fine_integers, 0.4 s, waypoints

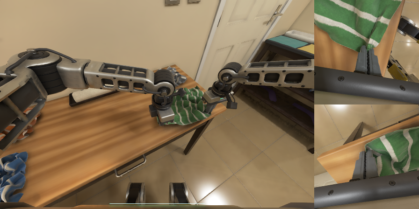R 448 -255 819, 0 -1 -100, -33 94 -1, 2. L 364 -17 842, 0 0 -100, -95 -32 0, 2. Base. Head 0 50. Camera 118 0 1250, 65 0 -76, 0 -100 0
44782,-25478,81867,5237,-30920,117,170,36397,-1745,84197,25491,-18342,-57,191,0,0,0,7,8683

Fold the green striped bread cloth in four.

44937,-24876,85472,3068,-31227,94,0,36695,-1358,86585,25505,-18348,-61,0,-12,2,1,23,8659
